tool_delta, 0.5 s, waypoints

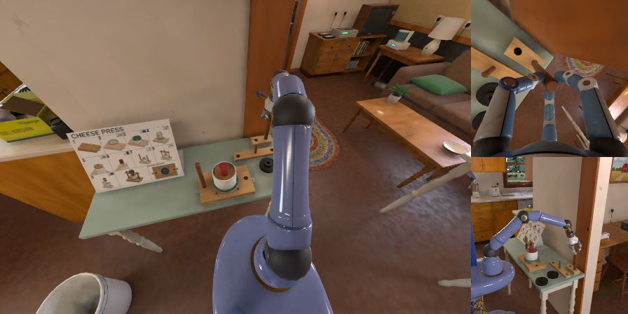R 190 517 714, 5 93 37, 91 -19 37, 21, tips 0 -18 147, 16 9 147, -17 10 147. Base. Camera 716, 0 77 64, 100 0 0

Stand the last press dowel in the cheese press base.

R500500500500500500491t500527484i467482474m532481474
